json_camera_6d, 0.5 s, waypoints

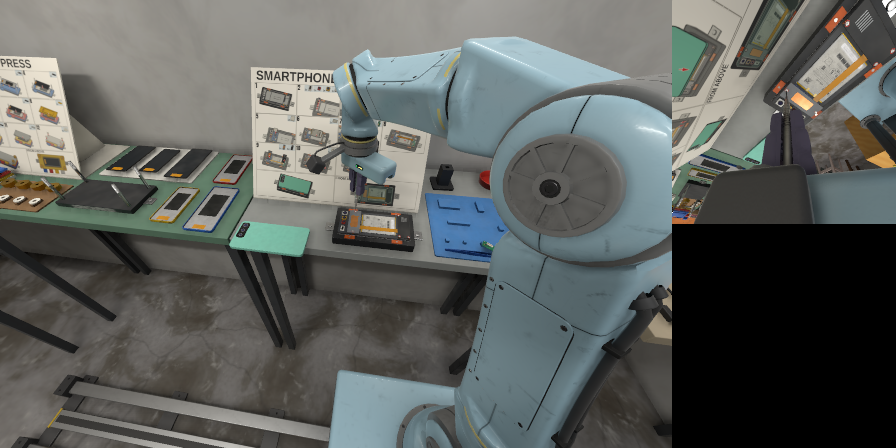R 43 -80 534, 1 69 72, 69 52 -51, 7. Base. Head 8 46. Camera 427, 0 -70 -72
{"arm": {"position": [0.043, -0.080, 0.534], "rotation": [0.728, -0.499, 0.470, 0.685, 0.524, -0.506], "gripper": 0.007}, "base": [0.000, 0.000, 0.000], "head": [0.141, 0.802]}

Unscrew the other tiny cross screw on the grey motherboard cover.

{"arm": {"position": [0.041, -0.075, 0.535], "rotation": [-0.202, -0.707, 0.677, 0.979, -0.152, 0.134], "gripper": 0.000}, "base": [0.000, -0.001, 0.000], "head": [0.140, 0.802]}
